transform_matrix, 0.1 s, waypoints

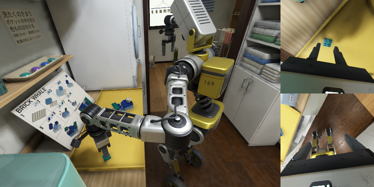R 311 -142 290, 0 0 -100, 0 -100 0, 110. L 163 595 62, 0 -1 -100, 96 -28 0, 44. Base. Camera -214 734 571, 59 -61 -53, -74 -67 -6
right matrix: 1.000 0.000 0.001 0.311 0.000 -1.000 0.000 -0.142 0.001 0.000 -1.000 0.290; gripper: 0.110
left matrix: 0.276 0.961 -0.004 0.163 0.961 -0.276 -0.009 0.595 -0.009 -0.002 -1.000 0.062; gripper: 0.044
base: 0.000 0.000 0.000

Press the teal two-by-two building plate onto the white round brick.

right matrix: 1.000 0.000 0.001 0.310 0.000 -1.000 0.000 -0.143 0.001 0.000 -1.000 0.290
left matrix: 0.277 0.961 -0.004 0.164 0.961 -0.277 -0.003 0.596 -0.004 -0.003 -1.000 0.057; gripper: 0.045
